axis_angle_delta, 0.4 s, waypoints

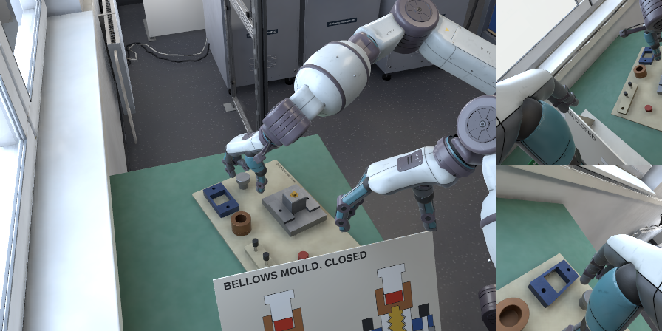R 909 -65 104, 0 -1 -100, 85 -52 0, 49, tips 22 10 154, 21 105 155, 8 55 93. L 602 273 344, 0 0 -100, -100 0 0, 119, tips 21 14 152, 30 -130 154, 6 -130 154. Camera 728 901 998, 13 -75 -65, -99 -14 -4

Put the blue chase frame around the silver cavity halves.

right position: 3.8 -0.3 -1.9; rotation: 0.03 0.00 1.00 32.1; gripper: 4.9; thumb: 0.0 0.0 0.0; index: 0.0 0.0 0.0; middle: 0.0 0.0 0.0
left position: 0.0 0.0 0.0; rotation: 0.61 0.78 0.12 0.1
